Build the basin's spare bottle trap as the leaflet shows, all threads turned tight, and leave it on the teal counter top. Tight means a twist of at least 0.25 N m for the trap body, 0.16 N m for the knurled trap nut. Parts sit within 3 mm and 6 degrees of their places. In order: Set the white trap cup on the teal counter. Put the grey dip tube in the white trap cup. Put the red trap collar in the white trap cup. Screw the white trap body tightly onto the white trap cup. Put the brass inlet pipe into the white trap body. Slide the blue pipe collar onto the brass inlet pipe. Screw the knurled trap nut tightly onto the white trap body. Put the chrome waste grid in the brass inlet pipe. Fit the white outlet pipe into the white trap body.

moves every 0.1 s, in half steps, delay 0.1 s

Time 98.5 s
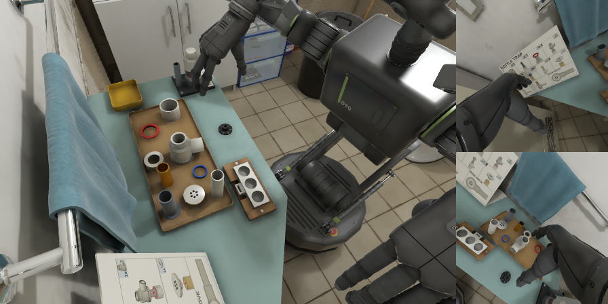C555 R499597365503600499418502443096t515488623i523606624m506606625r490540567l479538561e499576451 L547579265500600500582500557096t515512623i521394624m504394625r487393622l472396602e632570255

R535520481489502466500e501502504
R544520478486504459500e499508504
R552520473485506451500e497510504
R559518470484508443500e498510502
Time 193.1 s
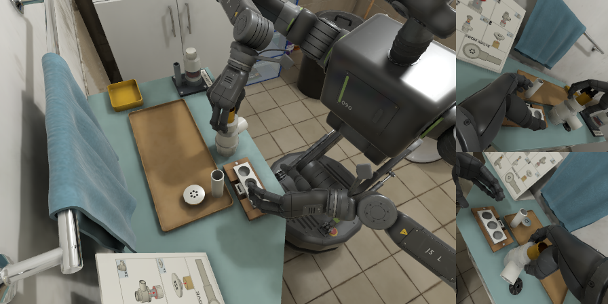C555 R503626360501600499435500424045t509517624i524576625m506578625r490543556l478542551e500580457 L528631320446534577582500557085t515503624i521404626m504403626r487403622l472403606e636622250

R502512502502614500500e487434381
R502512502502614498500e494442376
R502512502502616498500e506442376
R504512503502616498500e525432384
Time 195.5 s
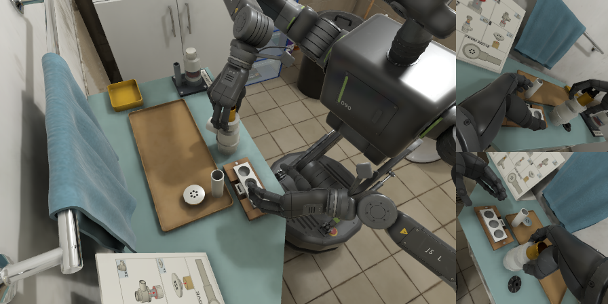C555 R504625361501600501451501413045t512517624i524577625m506577625r490543556l478542551e503578460 L528631320446534577582500557085t515503624i521404626m504403626r487403622l472403606e636621250

R500496500500400500500e481550495
R500498502500396500500
R500498502498392500500
R500498500498388500500
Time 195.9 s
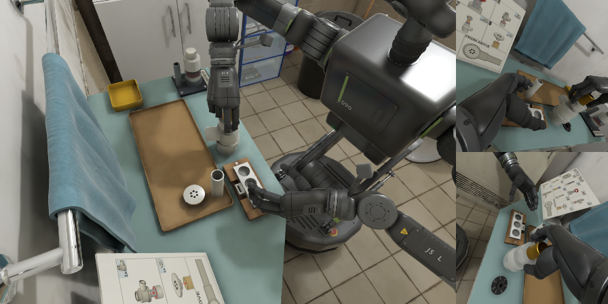C555 R503625361501600501516501401045t511517624i524577625m506577625r490543556l478542551e500587460 L528631320446534577582500557085t515503624i521404626m504403626r487403622l472403606e636621250

R502496498498398500500
R502498500500414500500
R502496500500446500500
R502496500500474500500
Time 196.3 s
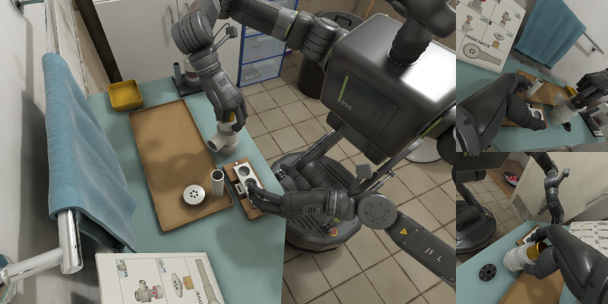C555 R503625361501600501574500432045t510517624i524577625m506578625r490543556l478542551e494590449 L528631320446534577582500557085t515503624i521404626m504403626r487403622l472403606e636621250

hold
hold
hold
R502510500e500498500
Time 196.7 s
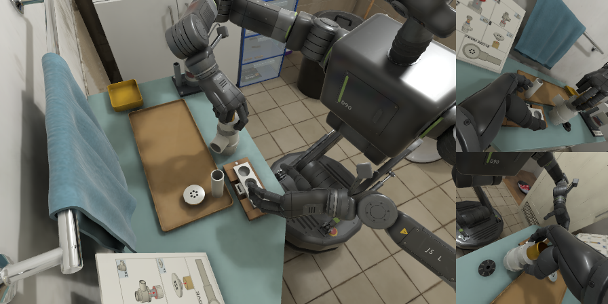C555 R503625361501600501581500441045t510517624i524577625m506578625r490543556l478542551e493590446 L528631320446534577582500557085t515503624i521404626m504403626r487403622l472403606e636621250

R502520502500504502500e501504506
R502518502500524502500e507504521
R502512502502550500500e514504541
R502512502502582500500e524498556
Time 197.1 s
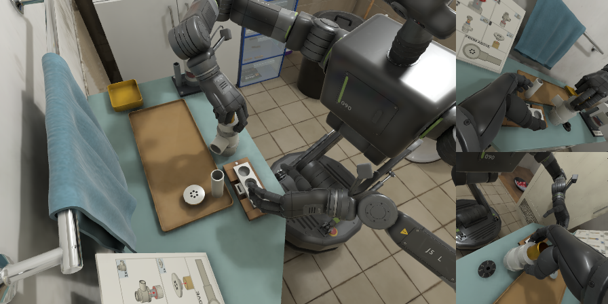C555 R503626361500600500575500434045t509517624i524576625m506578625r490543556l478542551e494590448 L528630320446534577582500557085t515503624i521404626m504403626r487403622l472403606e636622250

R502512502502600500500e530498569
R502512502500608500500t508540487m500479493e531494561
R502512502500606498500e527490547
R504512503500604498500
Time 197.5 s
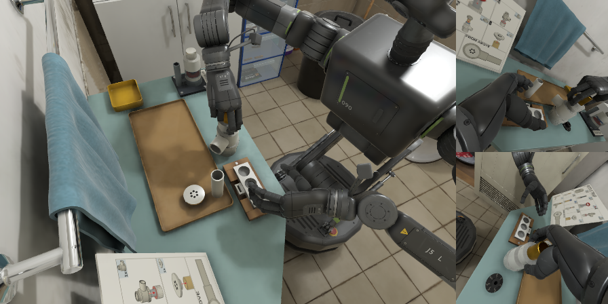C555 R503626361500600500521500402045t509517624i524576625m506578625r490543556l478542551e499589459 L528631320446534577582500557085t515503624i521404626m504403626r487403622l472403606e636622250

R504512503502600500500
R504512503502600500500
R504512503502602500500
R504512503500606498500e486450443
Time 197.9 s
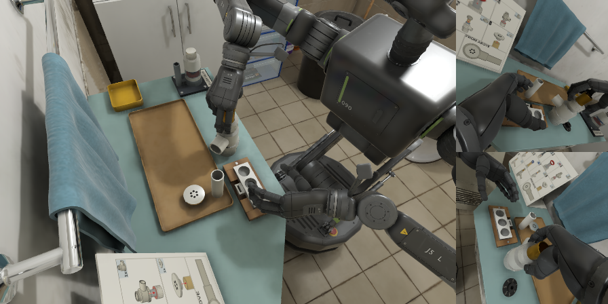C555 R503626360501600500457500410045t510517624i524576625m506578625r490543556l478542551e501585461 L528631320446534577582500557085t515503624i521404626m504403626r487403622l472403606e636622250

R504512503502610498500t509540487
R502512502502614498500
R502512500502614500500e483438380
R504512503502614500500e493444374
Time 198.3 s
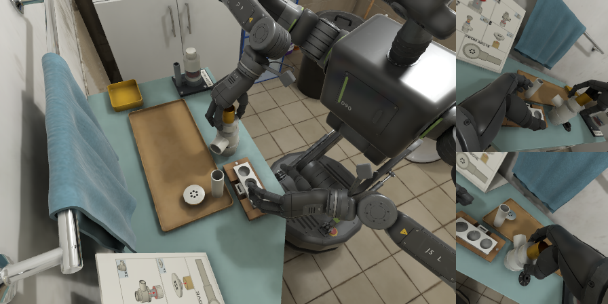C555 R503626360501600499408500461045t511517624i524576625m506577625r490543556l478542551e498574448 L528631320446534577582500557085t515503624i521404626m504403626r487403622l472403606e636622250

R504512503502616500500e506440376
R504512501502614498500e525430384
R502512502502614498500e534438394
R502512502502608498500e538446409
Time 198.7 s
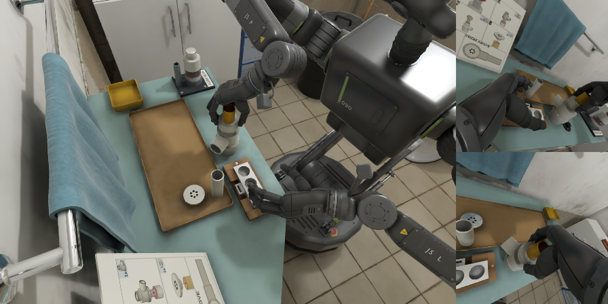C555 R503626360500600498406501534045t511517624i524576625m506577625r490543556l478542551e500562426 L528631320446534577582500557085t515503624i521404626m504403626r487403622l472403606e636622250

R502512502502594500500e529466429
R502512502500570500500e518484450
R502512502500540498500e504498472
hold
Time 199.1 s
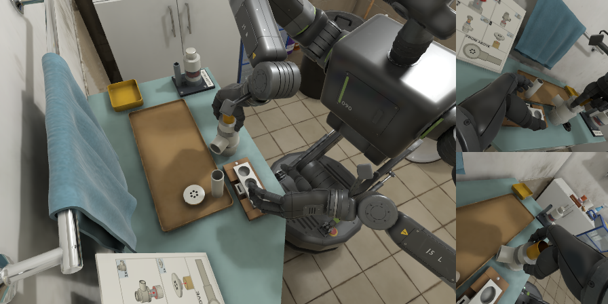C555 R503626360499600499438500579045t511517624i524577625m506577625r490543556l478542551e506553413 L528631320446534577582500557085t515503624i521404626m504403626r487403622l472403606e636622250

hold
R502512502500500500500
hold
R502510502 Lt500499500i500501500m500501500r500501500
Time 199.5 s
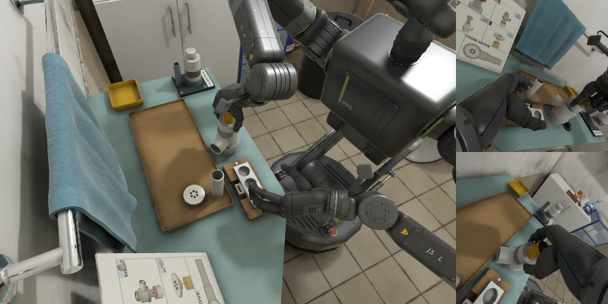C555 R503626360499600499441500581045t512517624i524576625m506577625r490543556l478542551e506553412 L528631320446534577582500557085t515503624i521404626m504403626r487403622l472403606e636621250

R502500502 Lt500496501
R502488502500498498500 Lt500499500
R502482502500480498500
R502476502500454500500t505541486
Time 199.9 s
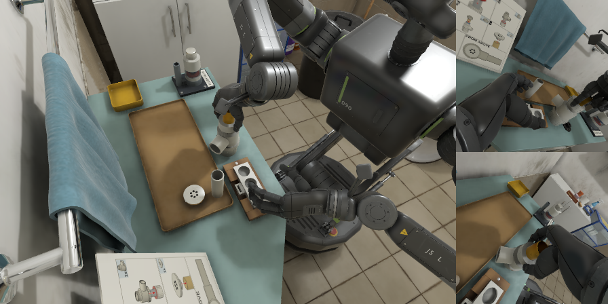C555 R503626360500600499440500580045t513516624i524577625m506577625r490543556l478542551e506553412 L528631320446534577582500557082t515501625i521405626m504403626r487403622l472403606e636622250

R504466503500426500500
R504456503498404500500e501498577
R502446502498392500500e499506599
R502442502500388502500e498520611
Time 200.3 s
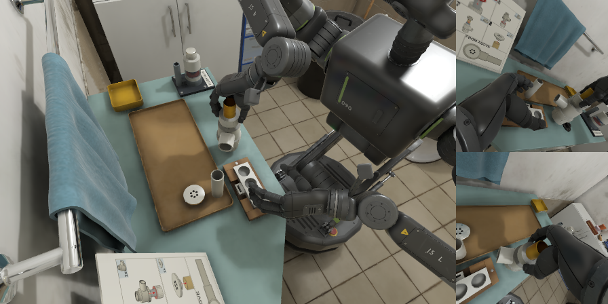C555 R504619360501600499408501540045t512516624i524577625m506577625r490543556l478542551e506552421 L528631320446534577582500557083t515502624i521405626m504403626r487403622l472403606e636621250

R502440502500386502500e485550613
R502446502500386500500e480572610 L500500502
R499456504500388500500t504541487m500480494e483580603 L489498517502504500500
R501470504500386500500e493576590 L475496535504508503500
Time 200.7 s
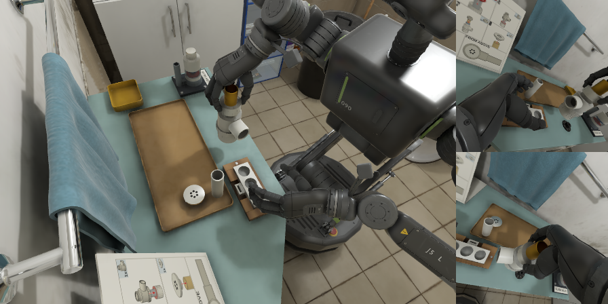C555 R504609360501600499406501467045t512516624i524577625m506577625r490543556l478542551e504560442 L528630320446534577582500557083t515502624i521405626m504403626r487403622l472403606e636621250

R501482504500386500500e495576576 L455494560507514505500
R501492504500386500500e495570558 L442492576509518505500
R500498502500386500500e493560535 L437496586511520506500
R500498502500388500500 L441496584509518505500
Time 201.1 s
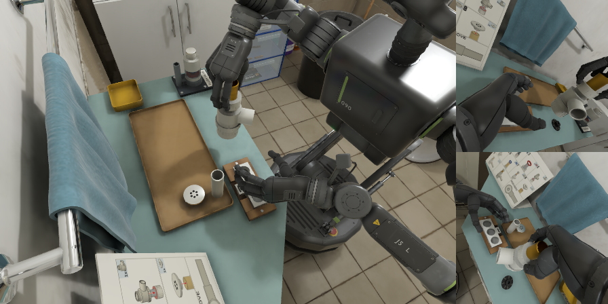C555 R504606361501600501454501411045t511517624i524576625m506578625r490543556l478542551e503574457 L519629332453529584587500549083t515502624i521405626m504403626r487403622l472403606e623626251

R502498500498386500500 L452502576507512505500
R502498500498386500500 L464504565504506503500
R502498500500386500500e471516451 L471508558e442528536
R502496498500388500500 L475510557e446526536
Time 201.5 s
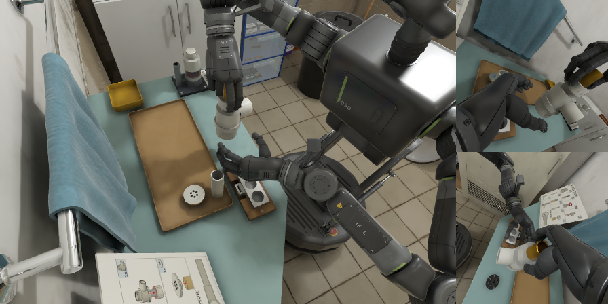C555 R503606361501600501526500404045t511517624i524576625m506578625r490543556l478542551e500582457 L509630346459524588591500542083t515502624i521405626m504403626r487403622l472403606e606632258

R502496498500400500500 L478512553e452528537
R502498498500416500500 L483514548e458530536
R502498500500448500500 L484508538e467522530
R502498500500476500500 L489506531e474516524
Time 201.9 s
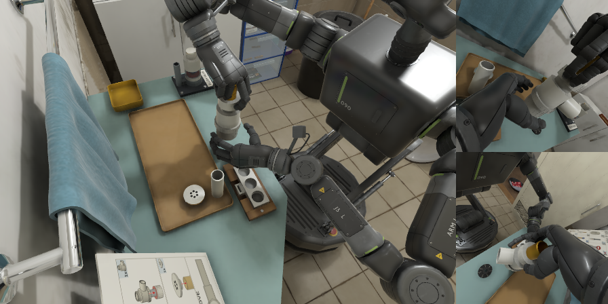C555 R503606361500600501578500437045t511517624i524576625m506578625r490543556l478542551e494583445 L505633356459524588591500542083t515502624i521405626m504403626r487403622l472403606e597637265

R502496500 L495502519e486508514
hold
hold
hold
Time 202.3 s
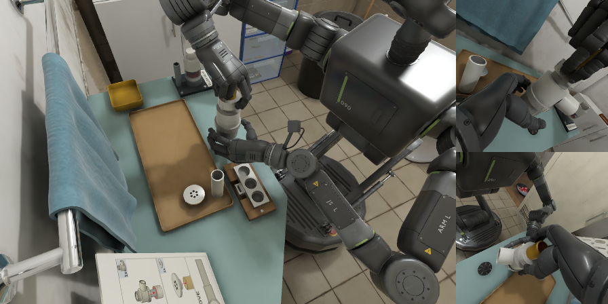C555 R503606361501600501581500442045t511517624i524576625m506578625r490543556l478542551e494583443 L503633360459524588591500542083t515502624i521405626m504403626r487403622l472403606e593639268

hold
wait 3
Lt500495500i500504500m500504500r500504500l500504502
L502498498
Lt500495500i500504500m500504500r500505500l500504502
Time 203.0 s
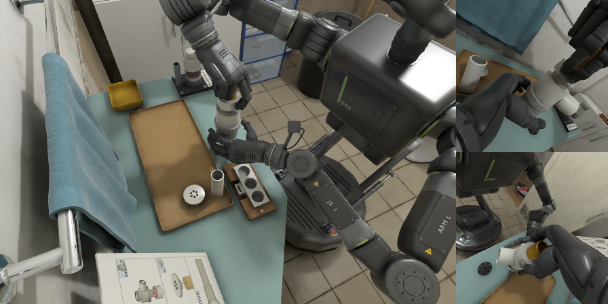C555 R503606361501600501581500441045t511517624i524576625m506578625r490543556l478542551e494583443 L503634359459524588591500542081t515501624i521406626m504404626r488404622l472403606e593639268

Lt500495500i500504500m500505500r500505500l500504502
Lt500495500i500504500r500505500l500505501
Lt500495500i500504500m500505500r500505500l500504501
Lt500496500i500504500m500505500r500505500l500506500
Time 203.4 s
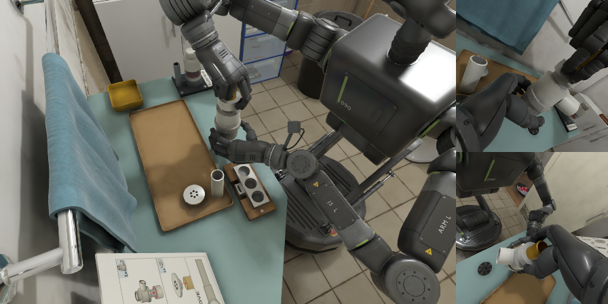C555 R503606361500600501581500441045t511517624i524576625m506578625r490543556l478542551e494583443 L503634359459524588591500542069t515494624i521411626m504410626r488411622l472410609e594639268

Rt507541487 Lt500496500i500504500m500505500r500505500l500506500
Lt500496500i500504500m500505500r500505500l500505500
Lt500496500i500505500m500505500r500505500l500505500
Lt500496500m500505500r500505500l500506500
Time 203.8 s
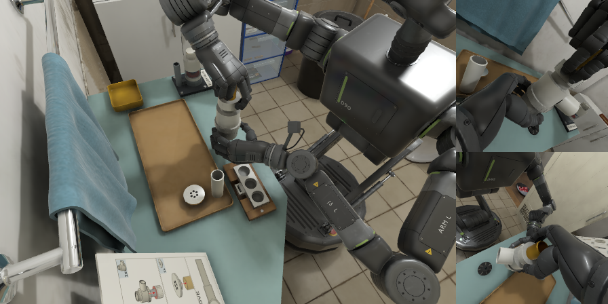C555 R503606361500600501581500441045t511517624i524577625m506578625r490543556l478542551e494583443 L503634359459524588591500542059t515490624i521416626m504416626r488417622l472417609e594639268

Lt500497500i500501500m500501499r500504500l500502500
Lt501481498i499509499m500505499
Lt502465493i499517498m500509498
R504496499500510500500 Lt503459488i499522496m500512497
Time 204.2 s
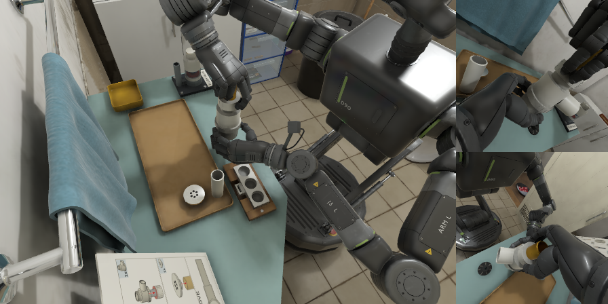C555 R503606361501600501581500441045t511517624i524577625m506577625r490543556l478542551e494583443 L503634359459524588591500542056t515488624i521418626m504417625r488422622l472421609e594639268

R504496501500534500500 Lm500513497r500501500
R504496501500564502500 Lt504460488i500525496m500516497r500504500l500503500
R504496501500592502500e528492569 Li500525495
R506496501500610500500 Li499525495
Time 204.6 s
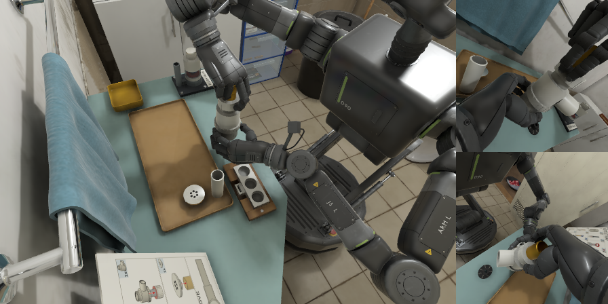C555 R503606361501600501567500426045t511517624i525577625m506578625r490543556l478542551e495583447 L503634359459524588591500542053t515485624i521418625m504417625r487422622l472421609e594639268

R506496501500618500500
R504498499500618500500e528478543
R505498497500616502500
R505498497500612502500
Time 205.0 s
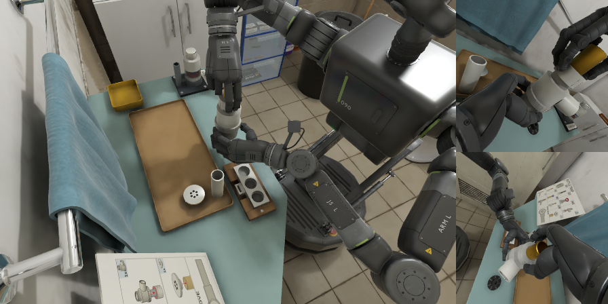C555 R503606361501600501500501400045t511517624i525577625m506578625r490543556l478542551e501581459 L503634360459524588591501542053t515485624i521418625m504417625r487425622l472423609e594639268

R504496499500598500500e511450481
R502496498500582500500
R502496500502564500500
R502496500502552500500
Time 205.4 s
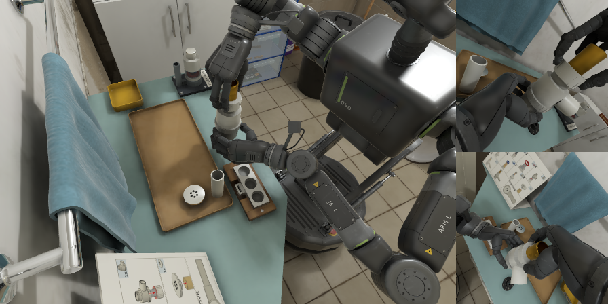C555 R503606360501600499439500421045t511517624i525577625m506578625r490543556l478542551e503572457 L503634359459524588591501542053t515486624i521418625m504417625r487425622l472423609e594639268

R502496500502546500500
R504498501502542500500
R504496501504542501500
R504496501502542500500
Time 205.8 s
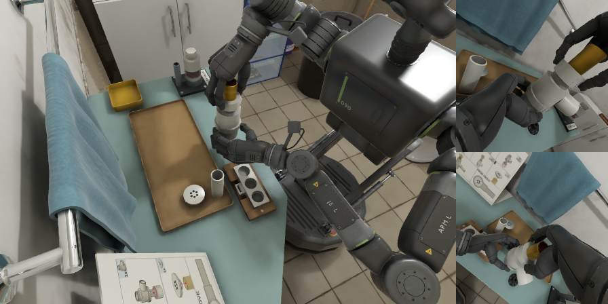C555 R503606360501600498417500444045t509517624i525576625m507578625r490543556l478542551e503567452 L503634359459524588591500542053t515486624i521418625m504417625r487425622l472423609e594639268

R502496498502544500500t510540487m498478493e494480457
R502498498502540500500
R502498498502532498500
R504496501500522498500t512540487i497480495 L502496498
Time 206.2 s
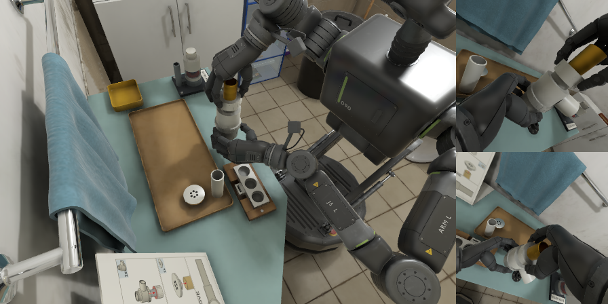C555 R503606360500600499405500468045t508517624i525576625m506578625r490543556l478542551e503563444 L503634359460524588591500542053t515486624i521418625m504417626r487425622l472423609e593639268

R504496501500516498500
R504496501502516500500
R502496500500496500500 L502498500500500500500
R502496500500492500500t514541487
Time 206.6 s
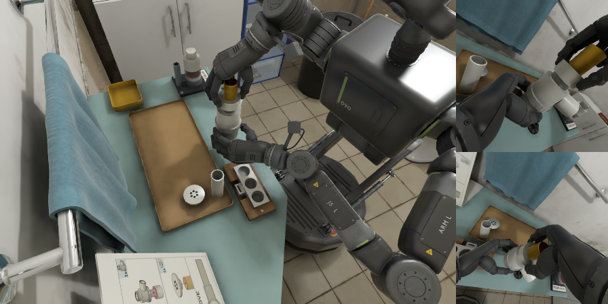C555 R503606360500600499402500480045t508517624i525576625m506578625r490543556l478542551e503560441 L504634359460524588591500541053t515485624i521418625m504417626r487425622l472423609e593639268

hold
hold
hold
R504496499500490500500 Lt503475495i500515498m500510498r500499500
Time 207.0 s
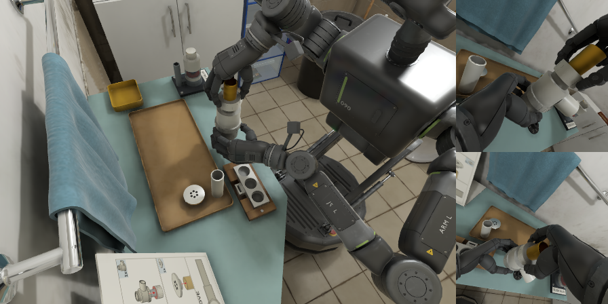C555 R503606360500600498403500475045t510517624i525576625m505578625r490543556l478542551e503562443 L504634359461524589591500540053t515485624i521418625m504417626r487425622l472423609e593638267

R502496498500480500500 L502498498t500496500i500503500m500502500r500499500
R502496500500482500500 L503496496t500501500i500499500m500499500l500499500
Lt500501500i500498500m500498500r500498500l500498500
Rt506542486i497479495m500481494 L505496497t500501500i500498500m500498500r500497500l500497500
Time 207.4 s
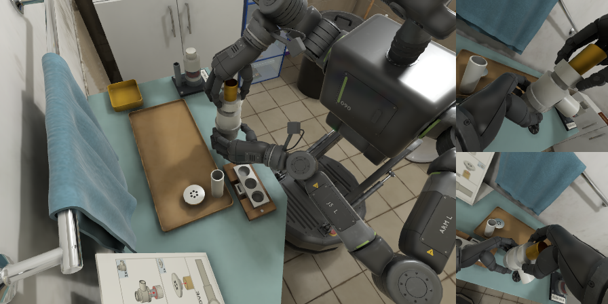C555 R503606360500600498406499466045t516516624i525576625m505576625r490543556l478542551e503564445 L504634359460524588591500541057t514488624i521417625m504416626r487425622l472423609e594638267

Lt500502500i500498500m500498500r500497500l500497500
Rt502542486m501482494 L505496495t501509500i500494500m500494500r500490500l500490500
L507494491t501513500i500488500m500489500r501488500l501488499
Rt500542486 L514490476t501514499i500488500m500486499r500481499l501487497
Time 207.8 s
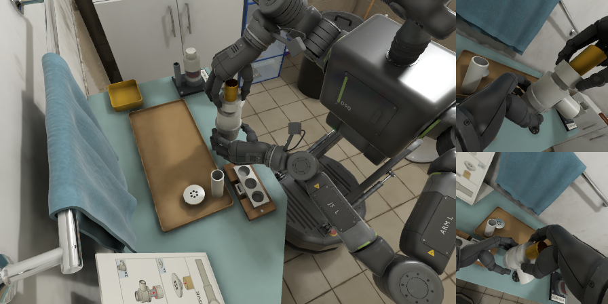C555 R503606360500600498406500466045t517516625i524577625m505576625r490543556l478542551e502564445 L504633358460524588591500541067t515493625i521412626m504411626r487417622l472415609e594639267

R504498501500498500500 L523486455t500508500m500492500r500487500
R504512501500486500500 L536480424t500503500i500498500m500498500r500493500l500495498
R504528501500470500500 L549476404500498500500i500501500m500502500l500498500e588444436
R504546503500456500500 L560482398496492497500e602444440
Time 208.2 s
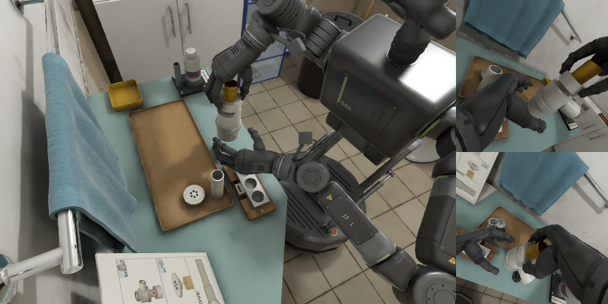C555 R503608360500600498408500461045t513516624i524576625m506577625r490543556l478542551e502565446 L509631348460524588591500542087t515504624i521402626m504401626r487402622l473404606e601635261

R501556504500446500500 L567492401492484497500l500499500e610452452
R501562504500444500500 L570500407489480494500e610466466
R501558504500448500500 L568502413489480494500e609468476
R502546502498460500500t503541486 L557504430491484495500e591472485
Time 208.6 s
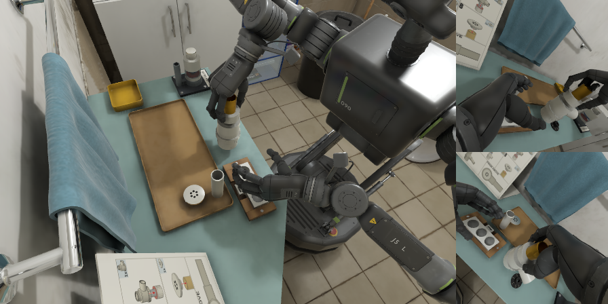C555 R503619361501600499427500432045t513516624i524576625m506577625r490543556l478542551e500575454 L521630329451530582586500551086t515504624i521403626m504403625r488403622l473403606e622626252

R504530503498474500500 L542502450494488497500e568478492
R502520502500486500500 L524502473
R502514500 L510500489498498500500
R500508500500500500500
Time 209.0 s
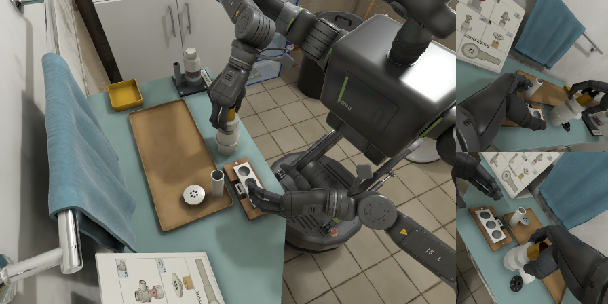C555 R503626361501600499439500421045t510517624i524576625m506577625r490543556l478542551e500582459 L528631320446534577582500557086t515504624i521403626m504403625r488403622l473403606e636622250

hold
R502500502 L502498502
hold
hold
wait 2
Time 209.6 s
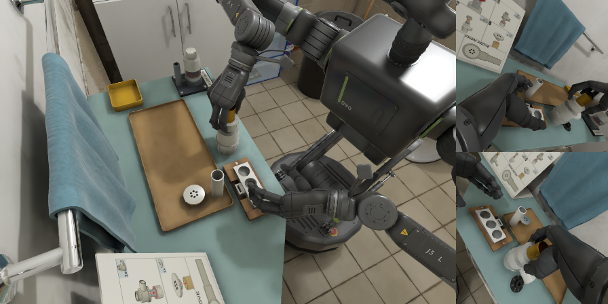C555 R503626361501600499439500421045t510517624i524576625m506577625r490543556l478542551e500582459 L528631320446534577582501557086t515504624i521403626m504403625r488403622l473403606e636621250

L500498502
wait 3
Rt503522496i499490498m500489497
R502498500t500499500i500499500m500499500
Ri500501500m500501500
R502496500t500499500i500502500m500502500
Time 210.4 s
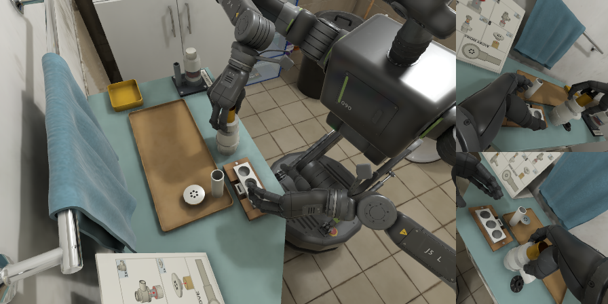C555 R503626361501600499439500421047t510515624i525577625m506578625r490543556l478542551e500582459 L528631320446534577582501557086t515504624i521403626m504403625r488403622l473403606e636622250

Rt500499500i500502500m500502500
R502490502t500498500i500503500m500502500
R502472502t502492500i499508500m500508500r500498503l501498502
R502452500t503491500i499510500m500510500r500499503l500499503
